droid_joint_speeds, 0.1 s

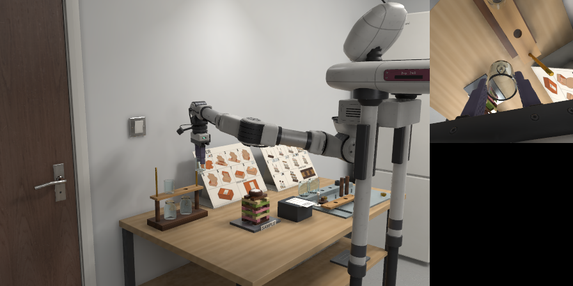R joints -53 99 85 70 82 98 95, 830 184 1056, -1 -1 -100, 92 -39 0, 44. Torso joints 681. Base. Camera -399 1339 1419, 69 -70 -17, -71 -70 -1

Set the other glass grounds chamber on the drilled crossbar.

[0.35, -0.15, 0.16, -0.94, 0.17, -0.12, 0.62, 0.68, 0.000, 0.000, 0.000, 0.00]
